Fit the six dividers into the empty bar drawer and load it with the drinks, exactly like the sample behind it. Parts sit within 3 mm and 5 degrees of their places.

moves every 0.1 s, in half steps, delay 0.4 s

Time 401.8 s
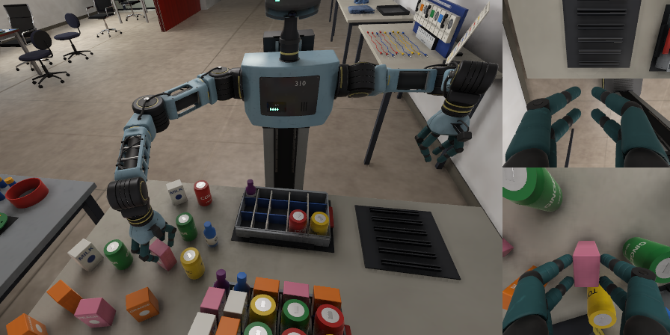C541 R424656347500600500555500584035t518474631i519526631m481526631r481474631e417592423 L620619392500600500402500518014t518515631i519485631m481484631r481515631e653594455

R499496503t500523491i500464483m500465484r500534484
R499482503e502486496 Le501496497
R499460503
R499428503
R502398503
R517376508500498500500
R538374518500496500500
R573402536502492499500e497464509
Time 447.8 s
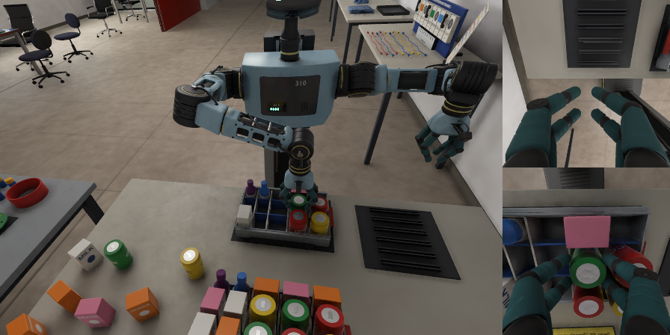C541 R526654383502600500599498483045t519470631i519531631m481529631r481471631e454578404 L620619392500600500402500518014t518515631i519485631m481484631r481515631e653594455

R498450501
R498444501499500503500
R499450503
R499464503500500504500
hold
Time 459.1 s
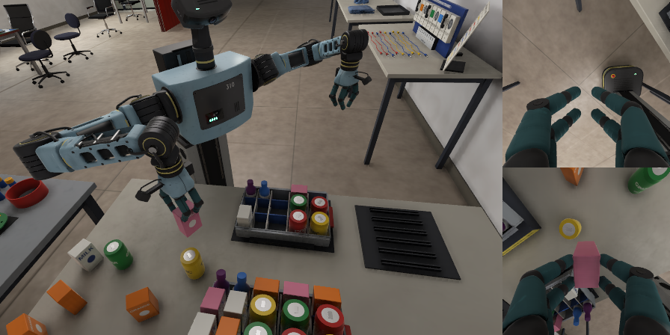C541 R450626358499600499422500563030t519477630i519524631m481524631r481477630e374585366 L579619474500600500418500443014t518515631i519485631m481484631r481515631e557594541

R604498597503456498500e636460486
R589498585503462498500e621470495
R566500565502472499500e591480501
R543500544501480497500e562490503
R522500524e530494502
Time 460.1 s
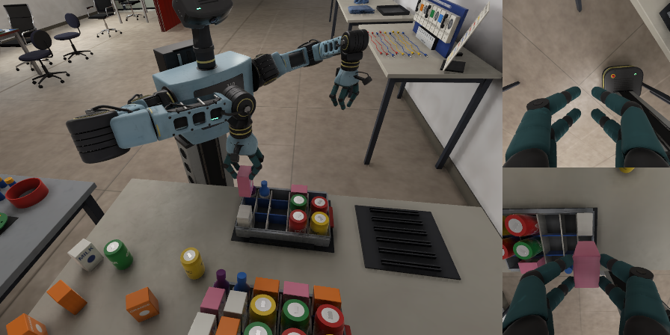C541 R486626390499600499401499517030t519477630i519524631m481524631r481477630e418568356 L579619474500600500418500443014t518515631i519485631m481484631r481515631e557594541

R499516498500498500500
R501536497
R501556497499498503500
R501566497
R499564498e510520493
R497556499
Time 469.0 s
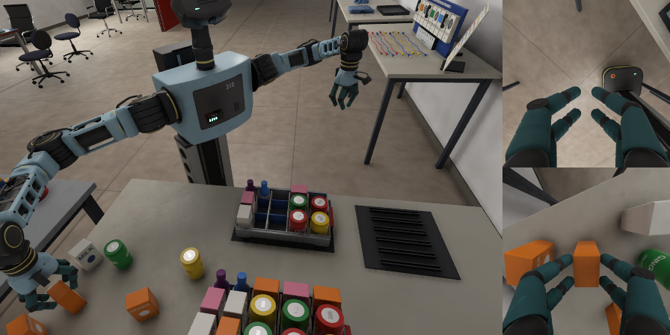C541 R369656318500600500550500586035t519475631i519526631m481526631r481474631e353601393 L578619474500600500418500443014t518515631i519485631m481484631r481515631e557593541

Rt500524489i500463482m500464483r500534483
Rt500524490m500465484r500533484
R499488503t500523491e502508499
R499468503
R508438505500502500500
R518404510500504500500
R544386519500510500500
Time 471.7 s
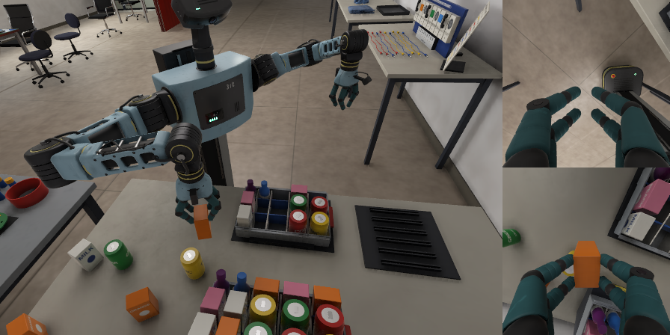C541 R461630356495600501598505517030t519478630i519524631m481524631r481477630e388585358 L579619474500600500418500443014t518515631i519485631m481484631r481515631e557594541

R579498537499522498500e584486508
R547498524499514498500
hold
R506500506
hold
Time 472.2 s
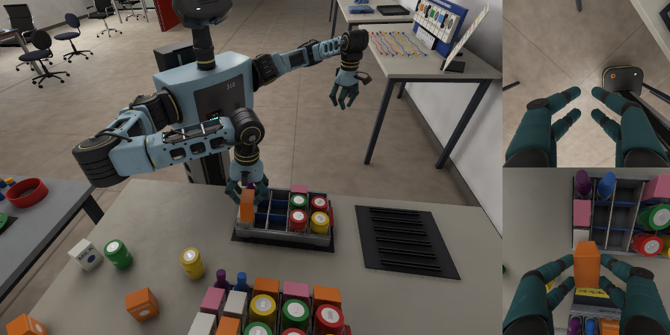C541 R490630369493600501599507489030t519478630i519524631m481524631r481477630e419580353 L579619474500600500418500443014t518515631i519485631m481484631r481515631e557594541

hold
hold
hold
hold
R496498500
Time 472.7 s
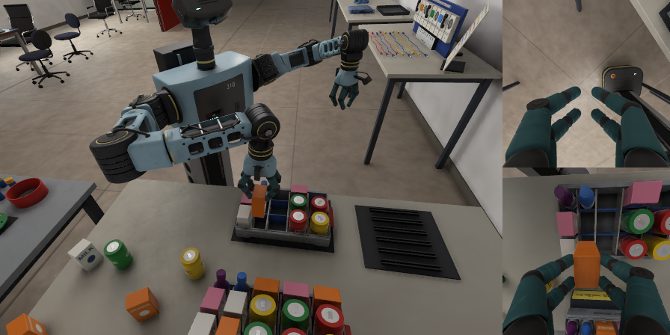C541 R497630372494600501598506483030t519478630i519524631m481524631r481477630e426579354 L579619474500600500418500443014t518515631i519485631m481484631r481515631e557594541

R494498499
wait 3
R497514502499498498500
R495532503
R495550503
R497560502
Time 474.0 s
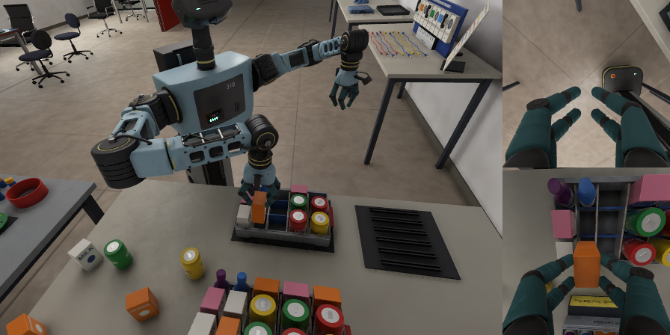C541 R496638372495600500599505484030t519478630i519524631m481524631r481477630e425582353 L579619474500600500418500443014t518515631i519485631m481484631r481515631e557594541

R498538501
R498522501
hold
hold
hold
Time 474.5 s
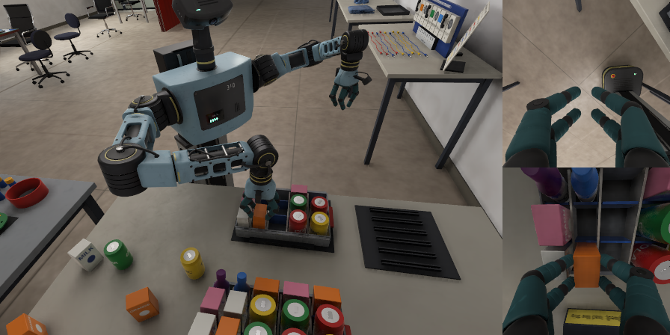C541 R496652372495600500599505484030t519478630i519524631m481524631r481477630e426587353 L579619474500600500418500443014t518515631i519485631m481484631r481515631e557594541

R496500500t500517494i500472488m500473489r500526489
Rt500506498i500490497m500490497r500509497
Rt500499500i500501500m500501500r500499500
Rt500497500i500502500m500502500r500497500
Rr500498500
hold
R496496500
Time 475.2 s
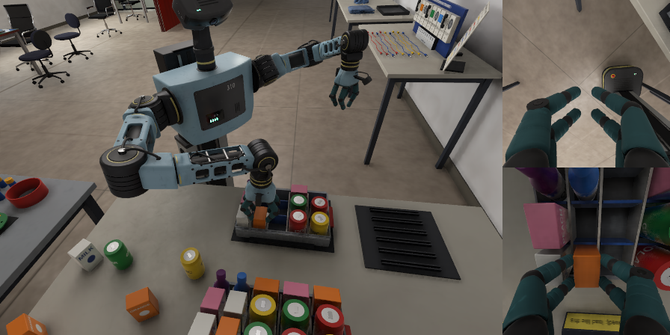C541 R496654372495600500599505484031t519478630i519525631m481525631r481477630e426589353 L579619474500600500418500443014t518515631i519485631m481484631r481515631e557594541

R496480500
R492464498501498497500r500499500
R466454484501492497500
R432456465502486499500m500499500
R395470444502480499500t500499500
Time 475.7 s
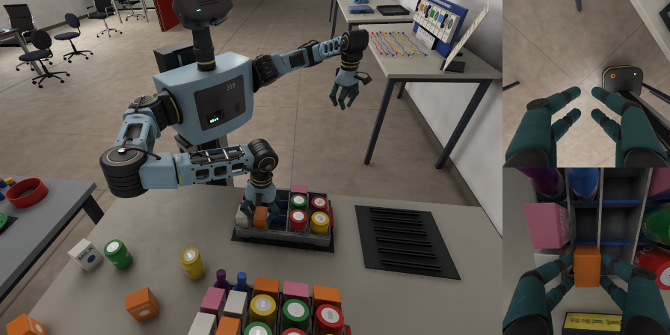C541 R496654372495600500599505484035t518476630i519528631m481527631r481475630e426589353 L579619474500600500418500443014t518515631i519485631m481484631r481515631e557594541

R370484432500476500500m500500501r500499500e364496507
R357496426500474500500t500498501m500501500r500499501
R353500424500474500500
R353500424501474502500
R353500424501472502500
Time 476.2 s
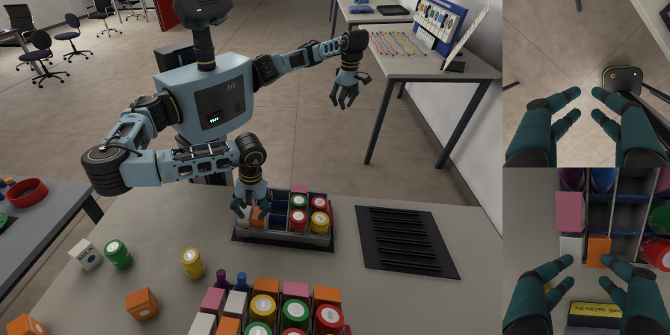C541 R488646368496600501599504490036t518475630i519527631m481526631r481474630e415587352 L579620474500600500418500443014t518515631i519485631m481484631r481515631e557594541

R353500424501472502500
R353500424500472500500
R350500423500472500500
R350500423498472501500
R350500423499472503500
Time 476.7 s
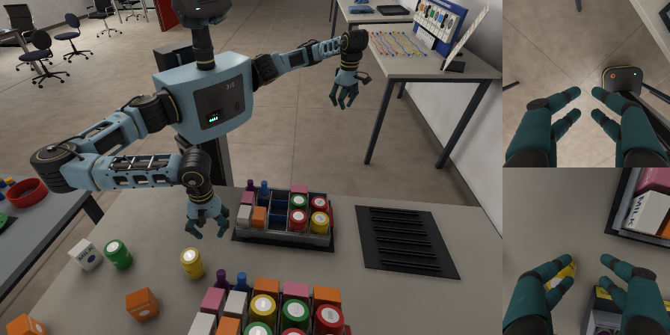C541 R458646352497600500600502509038t518473631i519527631m481527631r481473631e384589359 L579619474500600500418500443014t518515631i519485631m481484631r481515631e557594541

R353500424499472503500
R353500424500472500500e460512552
R351500425500472500500e471512543
R351500425498474501500e478510533
R351500425498474501500e487506520
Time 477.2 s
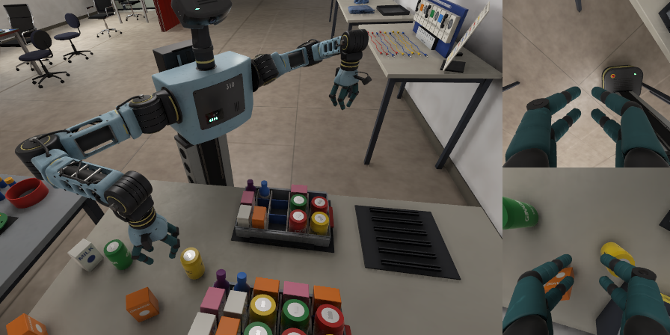C541 R428646336499600500596501529038t518473631i519527631m481527631r481473631e363592375 L578619474500600500418500443014t518515631i519485631m481484631r481515631e557594541

R351502425498472501500
R351502425498472501500
R353500424498472501500
R354498425498474501500
R364498431497474502500
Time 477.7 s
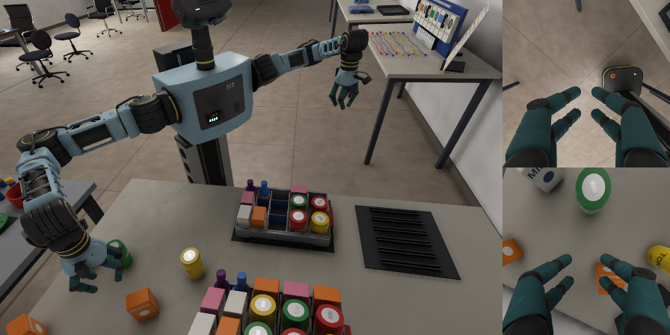C541 R398645320500600501588500547038t518473631i519527631m481527631r481473631e357594383 L578619474500600500418500443014t518515631i519485631m481484631r481515631e557594541

R383498440497478502500
R411500455497482502500
R438500471
R464498485497494502500
R482498495
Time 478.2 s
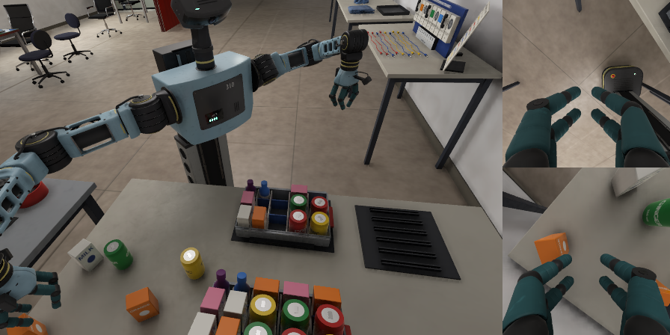C541 R369646304501600502577498564038t518473631i519527631m481527631r481473631e360593379 L578619474500600500418500443014t518515631i519485631m481484631r481515631e557594541

R494498499
hold
hold
hold
hold
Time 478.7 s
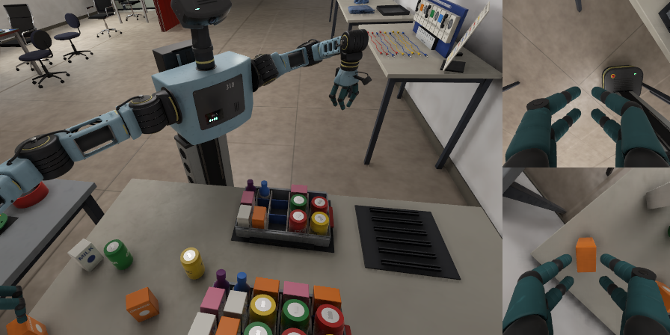C541 R356646298501600500571499570038t518473631i519527631m481527631r481473631e365592373 L578619474500600500418500443014t518515631i519485631m481484631r481515631e557594541

hold
R502498503
hold
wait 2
Rt500497500i500503500m500503500r500496500
hold
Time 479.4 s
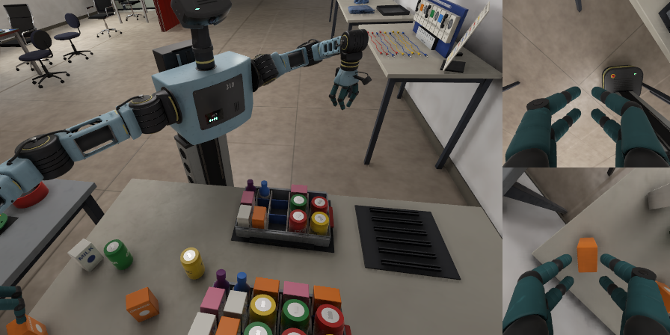C541 R356646297500600500571500570038t518473631i519527631m481527631r481473631e365592373 L578619474500600500418500443014t518515631i519485631m481484631r481515631e557594541

Ri500503500r500497500
hold
R499500503
R499510503
R499522503
R499538503
R501546502
R499542503
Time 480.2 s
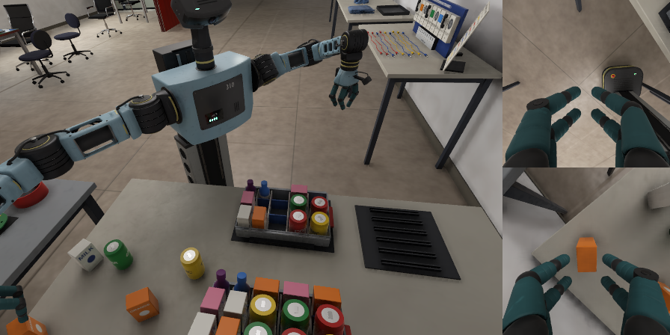C541 R356646297500600500571500570044t518470631i519530631m481530631r481470631e364592374 L578619474500600500418500443014t518515631i519485631m481484631r481515631e557594541

R499532503500500500500
R499518503
hold
hold
hold
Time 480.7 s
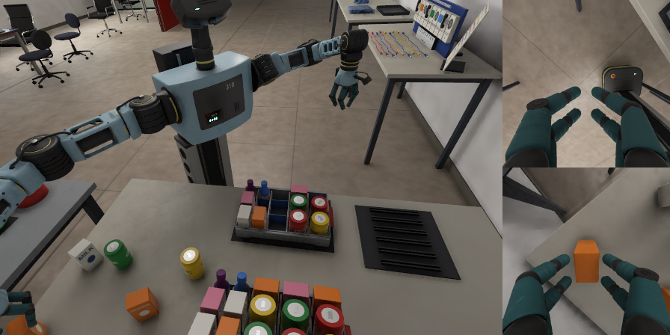C541 R356654297500600500571500570044t518470631i519530631m481530631r481470631e365592373 L578619474500600500418500443014t518515631i519485631m481484631r481515631e557594541

Rt500505500i500495500m500496500r500505500
hold
Rt500505500i500495500m500496500r500505500
Rt500505500i500495500m500496500r500506500
Rt500505500i500498500m500496500r500506500
Rt500501500i500499500m500500501r500501500
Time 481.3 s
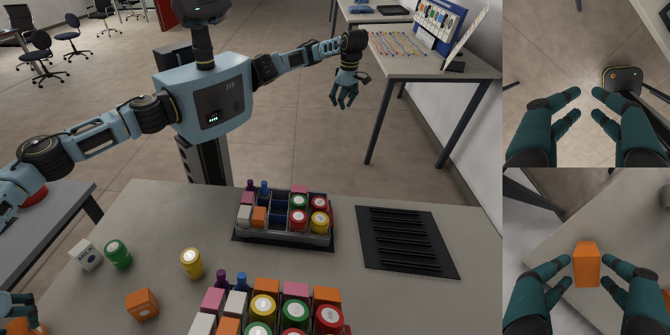C541 R356656298500600500571500570040t518472631i519528631m481529631r481472631e365593373 L578619474500600500418500443014t518515631i519485631m481484631r481515631e557594541

Rt500509497i500485496m500486497r500514496
Rt500518493i500472489m500473490r500526489
R499496503t500524490i500464483m500464483r500535483
R499478503
R502456503t500522491r500533483
R509420506500498500500
R519394514
R543378529500494500500
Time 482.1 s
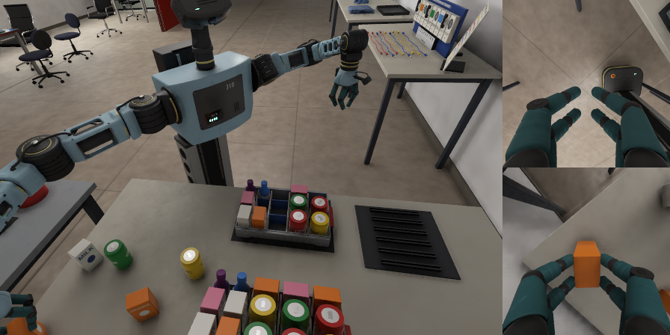C541 R356656298500600500571500570030t518478631i519525631m481525631r481478631e365593373 L578619474500600500418500443014t518515631i519485631m481484631r481515631e557594541

R566380547500492500500
R596402567500488500500e471510536 Le498500501
R616430580500486500500e475516538
R628460587502486499500
R635480591502484499500
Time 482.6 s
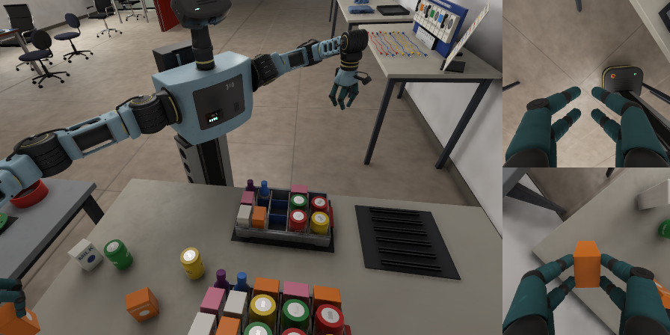C541 R360638300500600500570500571030t518478630i519525631m481525631r481478631e363591375 L578619474500600500418500443014t518515631i519485631m481484631r481515631e557594541

R638494592503484498500
R639498593503484498500
R639498593503484498500
R637498594503484498500
R637498594503484498500e519496474
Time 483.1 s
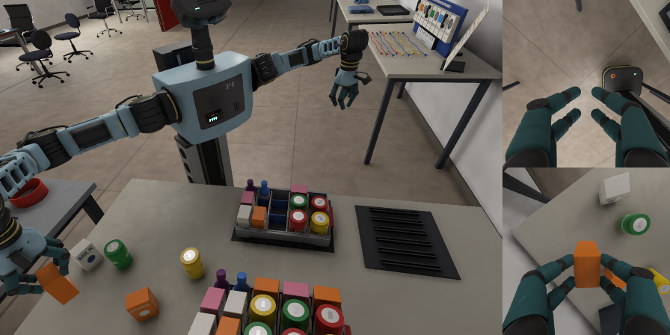C541 R385626316499600499563502578030t518478630i519525631m481525631r481478631e357594383 L578619474500600500418500443014t518515631i519485631m481484631r481515631e557593541

R637500594503484498500e527494464
R639500593503484498500
R639498593503484498500
R637500594503482498500
R637500594503482498500
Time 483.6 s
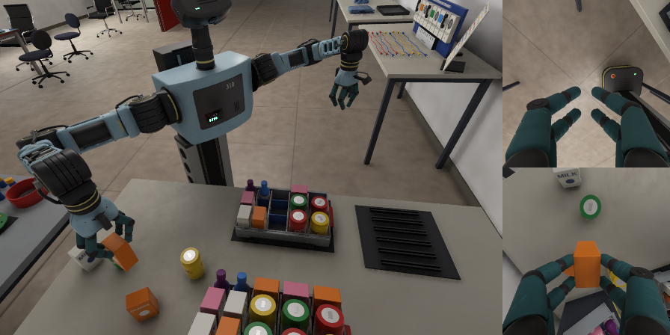C541 R413626334499600499554501584030t518478630i519525631m481525631r481478631e357593383 L578619474500600500418500443014t518515631i519485631m481484631r481515631e557593541

R637500594503482498500
R637500594501484497500e609464425
R637498594501484497500e619460430
R636498593501484497500e635458439
R636498593503484498500e648462449
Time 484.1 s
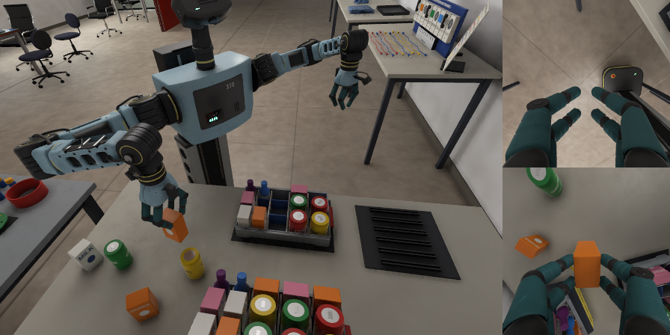C541 R442626353499600500544501590030t518478630i519525631m481525631r481478631e368589370 L578619474500600500418500443014t518515631i519485631m481484631r481515631e557593541

R636500593503484498500e660468463
R637500594503484498500e665470479
R637500594501484497500e666476495
R636500596501484497500e665478512
R635500594501484497500e658484526
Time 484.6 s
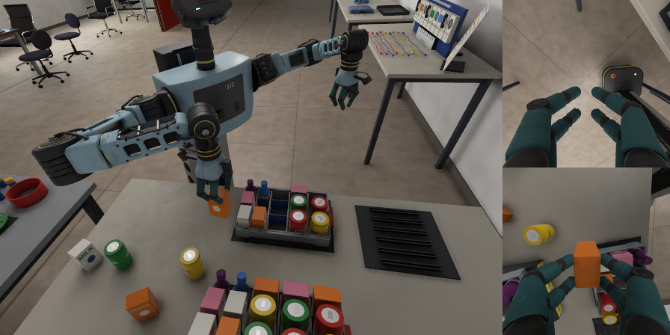C541 R471626371499600499533501594030t518478630i519525631m481525631r481478631e394581356 L579619474500600500418500443014t518515631i519485631m481484631r481515631e557593541

R623500587502486496500e644490538
R607500576502486496500e624494544
R580500558e589496538
R554500539501492497500
R529500522
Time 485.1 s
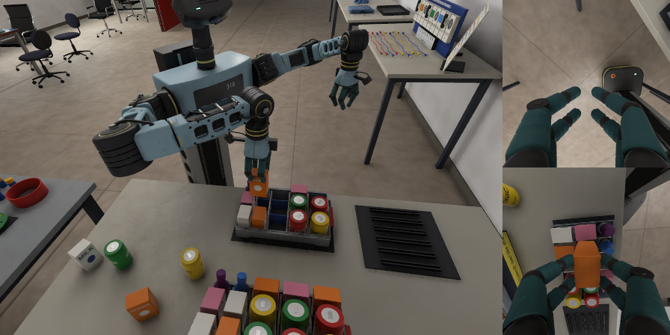C541 R499626389499600500523501597030t518478630i519525631m481525631r481478631e428576355 L579619474500600500418500443014t518515631i519485631m481484631r481515631e557593542

hold
hold
hold
hold
hold
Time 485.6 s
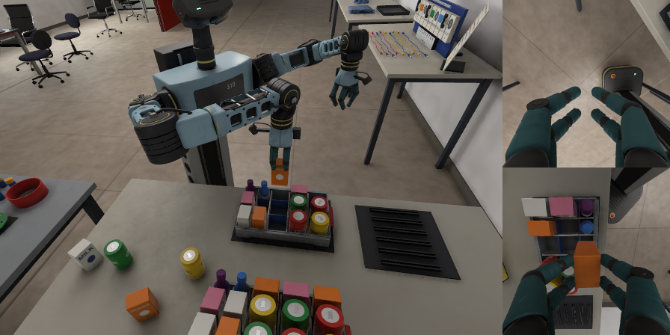C541 R514627399499600500517500599030t518478630i519525631m481525631r481478631e447575362 L579619474500600500418500443014t518515631i519485631m481484631r481515631e557593542

R496498500
R494498499t500521492i500464482m500465482r500532484
hold
hold
R496498500
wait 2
R497516499502500499500
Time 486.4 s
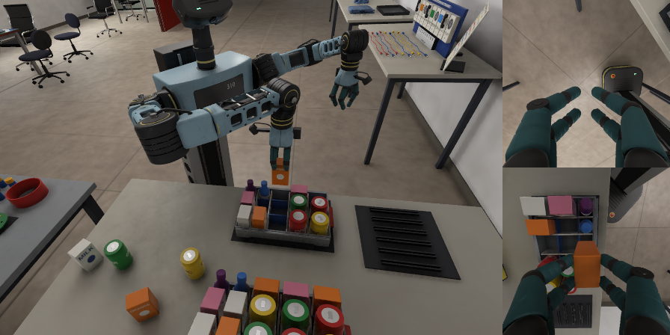C541 R514627399500600500517500599030t518478630i519524631m481525631r481478631e447575362 L579619474500600500418500443014t518515631i519485631m481484631r481515631e557593542

R496536498
R496560498
R497572499
R496576500
R497576502e505534497
R496574500e507526500
R497570499e507530500
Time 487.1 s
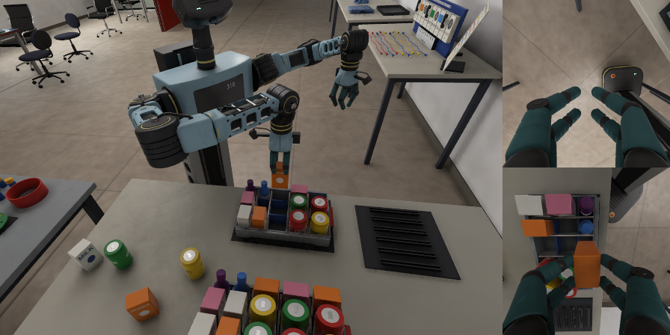C541 R514632399500600501517499599030t518478630i519524631m481525631r481478631e446577361 L579619474500600500418500443014t518515631i519485631m481484631r481515631e557593542

R497560499e504526500
R497546499e506520501
R497528499e503510501
Re503510501
hold
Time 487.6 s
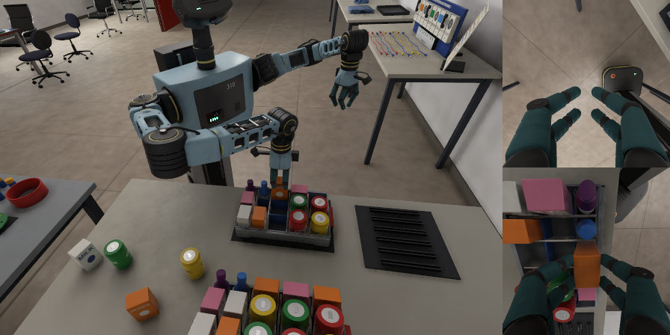C541 R514648399500600501517499599030t518478630i519524631m481525631r481478631e448584360 L579619474500600500418500443014t518515631i519485631m481484631r481515631e557593542

hold
hold
hold
Rt500511497i500481494m500481494r500518494
Rt500500501i500501500m500501500r500501500
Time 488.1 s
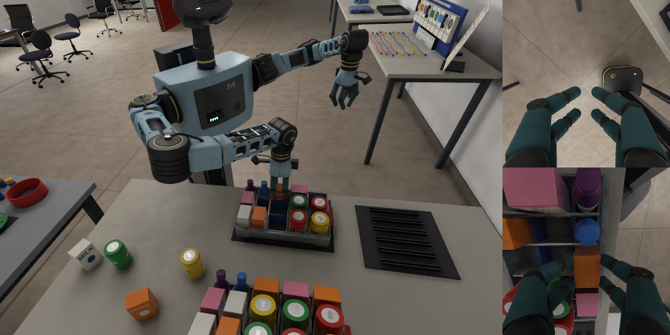C541 R514654399500600501516499599030t518478630i519524631m481525631r481478631e448587360 L579619474500600500418500443014t518515631i519485631m481484631r481515631e557593542

R497500502t500498500i500502500m500502500r500498500
Rt500496500i500504500m500504500r500496500
Rt500494500i500505500m500505500r500493500
Rt500494500r500493500
R497498499t500496500i500502500m500502500r500496500
Rt500499500
R497488499
R497470499
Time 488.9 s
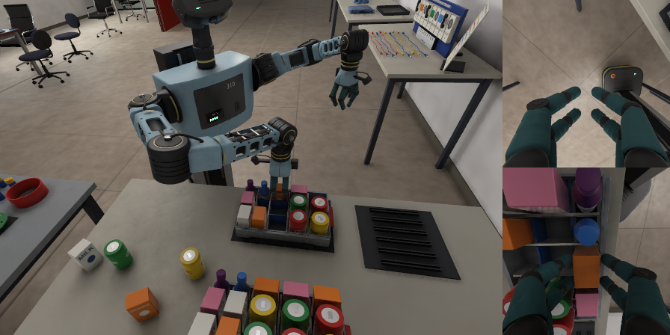C541 R514654399500600501516499599039t518473631i519529631m481529631r481473631e448587360 L579619474500600500418500443014t518515631i519485631m481484631r481515631e557593542

R486448493500506500500
R463428479500514500500
R428432459500528500500e424466471
R395454437500540500500e384474461
R369480423501550502500e356486462
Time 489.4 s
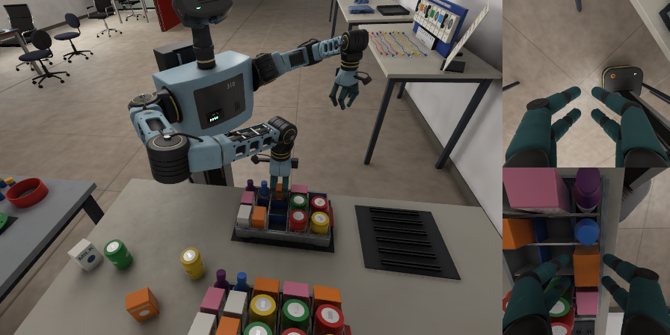C541 R513653399500600501517499599045t518470631i519531631m481531631r481470631e448587360 L579619474500600500418500443014t518515631i519485631m481484631r481515631e557593542

R357494416501554502500e341500472
R354500414500556504500e334506486
R355500415500556504500
R355500415500556504500
R353500417499556503500
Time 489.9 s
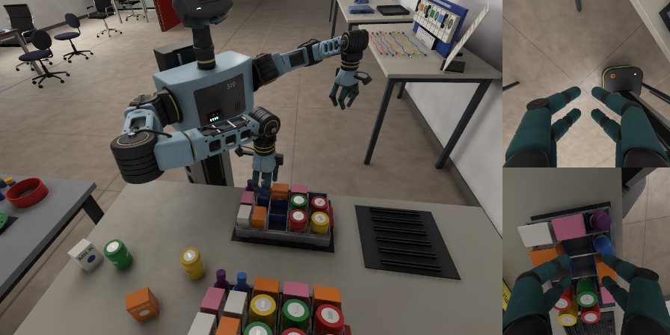C541 R499642390501600501536499593045t518470631i519531631m481531631r481470631e430581354 L579619474500600500418500443014t518515631i519485631m481484631r481515631e557593542

R351502420499556503500
R348502424499556503500
R346502431499556503500
R343500437499556503500
R340500444499558503500
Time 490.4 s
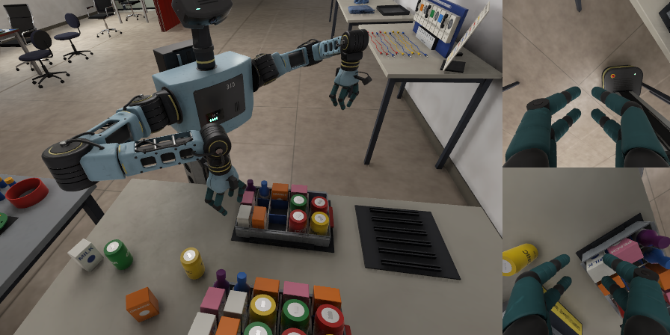C541 R470642372501600501569499572045t518470631i519531631m481531631r481470631e394584355 L579619474500600500418500443014t518515631i519485631m481484631r481515631e557593542

R338500452500558504500e401540624
R335500459500558504500e418542627
R333502467499556503500e434540631
R332502476499556503500e448532629
R332502483499556503500e461512623
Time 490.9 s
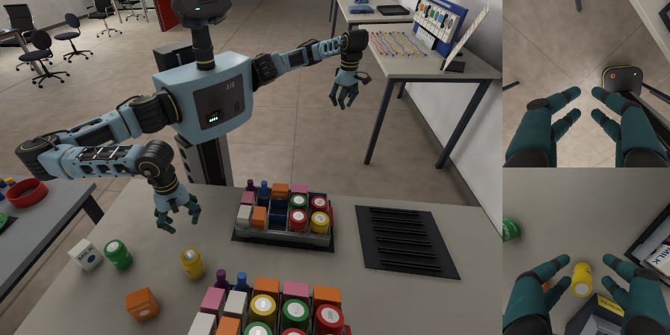C541 R438642357502600501592498539045t518470631i519531631m481531631r481470631e363592375 L578619474500600500418500443014t518515631i519485631m481484631r481515631e557593541

R330500488500556504500e472500611
R331500490500556504500e480486601
R335500492499554503500e487474590
R343500492499552503500e492474572
R367508493498542504500e497482550
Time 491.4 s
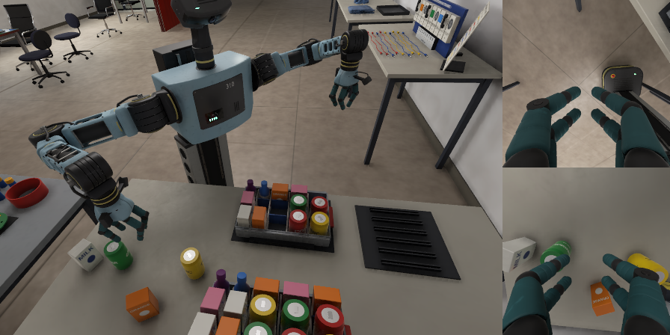C541 R404642350502600501600498500045t518470631i519531631m481531631r481470631e349600402 L578619474500600500418500443014t518515631i519485631m481484631r481515631e557593541

R407522496498530504500e500494529
R446528497499518503500e501504516
R476522499e500500504
Re501502502
hold
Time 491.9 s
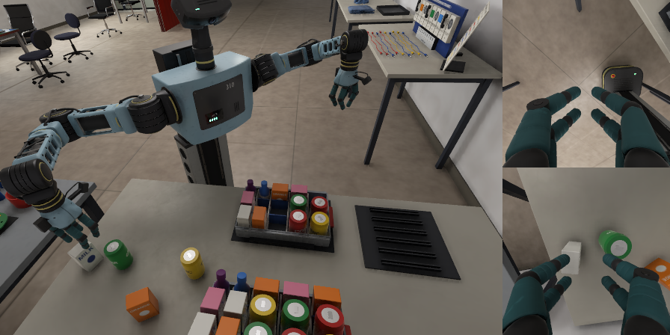C541 R372642348502600500593499464045t518470631i519531631m481531631r481470631e346596420 L578619474500600500418500443014t518515631i519485631m481484631r481515631e557593541

hold
hold
R501512502
R501524502
R501540502
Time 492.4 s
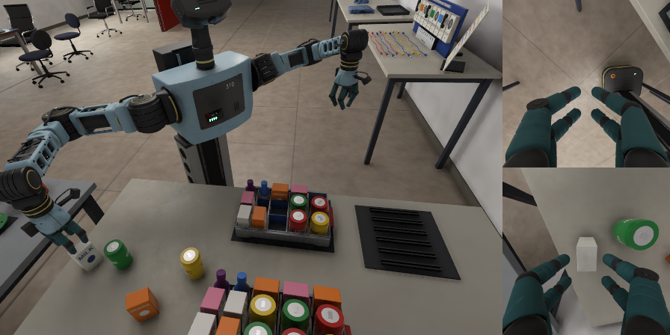C541 R365646348501600500590499456045t518470631i519531631m481531631r481470631e346597422 L578619474500600500418500443014t518515631i519485631m481484631r481515631e557593541

R501548502
R501544502
R501534502
hold
hold
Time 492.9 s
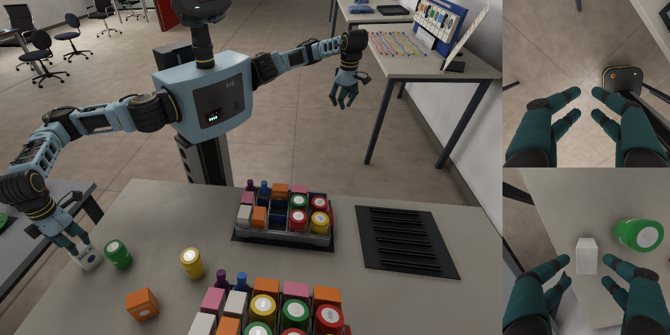C541 R365649348500600500590500456045t518470631i519531631m481531631r481470631e346597422 L578619474500600500418500443014t518515631i519485631m481484631r481515631e557593542

hold
hold
hold
hold
R501500502
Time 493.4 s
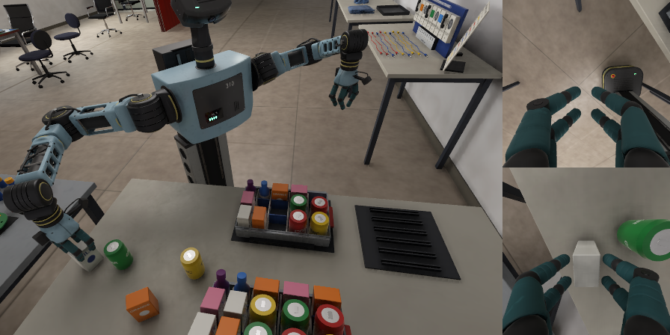C541 R366656348500600500590500456045t518470631i519531631m481531631r481470631e346597422 L578619474500600500418500443014t518515631i519485631m481484631r481515631e557593542

hold
hold
R500500500
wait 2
Rt500505500i500495500m500495500r500505500
hold
Rt500505500i500495500m500495500r500505500
Rt500505500i500495500m500495500r500505500
Rt500502500i500495500m500495500r500505500
Ri500499500m500499500r500502500
Rt500510497i500486496m500486496r500514496
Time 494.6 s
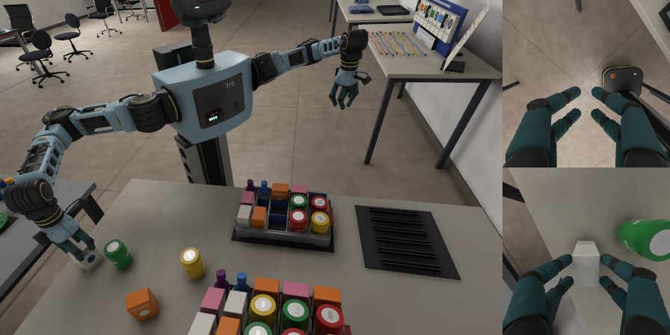C541 R366656348500600500590500456037t518474631i519527631m481527631r481473631e346597422 L578619474500600500418500443014t518515631i519485631m481484631r481515631e557593542

Rt500519493i500473489m500473489r500527489
Rt500524490i500464483m500465483r500535483
hold
R501490502t500522491
R501472502
R506442501e499496498
R513410501e498492494
R533388503501498502500e497492485
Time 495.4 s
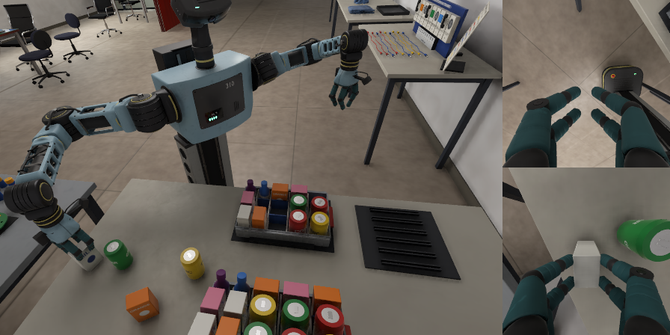C541 R366656348500600500590500456030t518478630i519524631m481524631r481477631e346597422 L578619474500600500418500443014t518515631i519485631m481484631r481515631e557593542

R558378505501496502500e498466471
R589390509501494502500e500444460 Le500500500
R619414511501492502500e504436447
R642444513501492502500e508440435
R653470513503490501500e514460415
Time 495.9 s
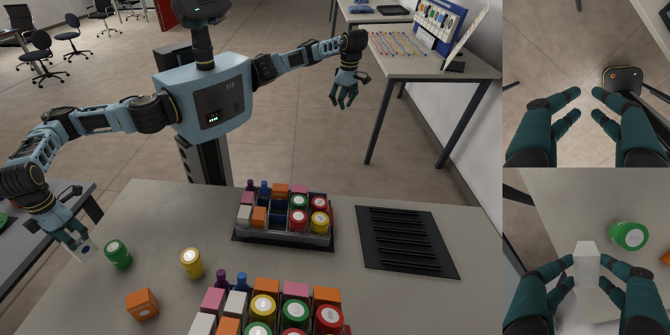C541 R369641348500600500590500457030t518478630i519524631m481524631r481477631e346596421 L578619474500600500418500443014t518515631i519485631m481484631r481515631e557593541

R658488517502490499500
R660496518502490499500
R658500524502490499500
R658500531502490499500
R657500536502490499500
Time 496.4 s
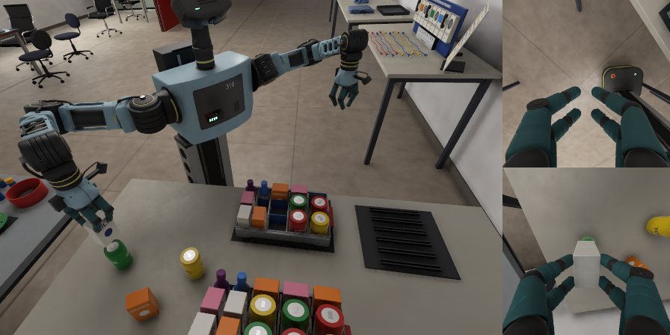C541 R395626350498600500592502462030t518478630i519524631m481524631r481477631e347585410 L578619474500600500418500443014t518515631i519485631m481484631r481515631e557593541

R656500542502490499500
R653500549502490499500
R652498554501490497500e633534378
R649498561501492497500e647526393
R648498566500492500500
